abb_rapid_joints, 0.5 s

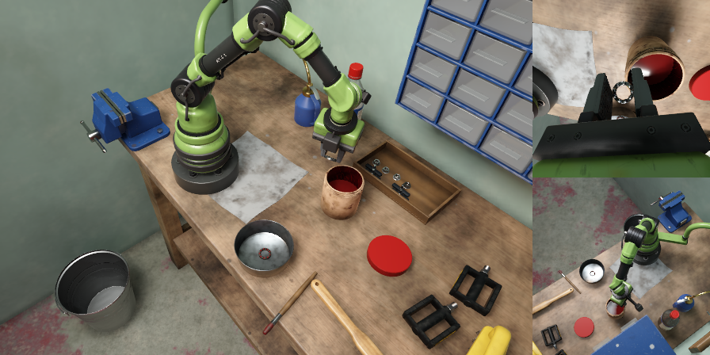R joints 15 39 99 0 54 72, 325 -53 156, 1 18 -98, 93 -36 -6, 28. Camera 233 -723 795, -6 67 -74, 100 10 0
MoveAbsJ [14.8,38.6,98.7,0.0,53.7,72.4], vmax, fine, tool0;
g_MoveTo 27.5;

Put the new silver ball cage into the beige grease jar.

MoveAbsJ [14.1,45.3,86.4,-15.2,56.4,90.1], vmax, fine, tool0;
g_MoveTo 0.0;
